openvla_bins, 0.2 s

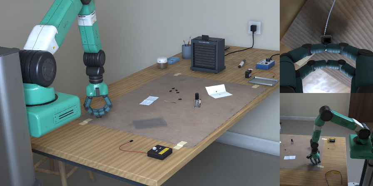R -176 93 1996, 4 94 33, 99 -10 14, 1, tips 18 -10 130, 18 7 129, -18 8 129, -18 -8 129. Camera 752, -4 -94 -33

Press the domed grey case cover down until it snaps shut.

128 128 128 128 128 128 11 128 127 129 128 130 129 128 130 129 128 126 129
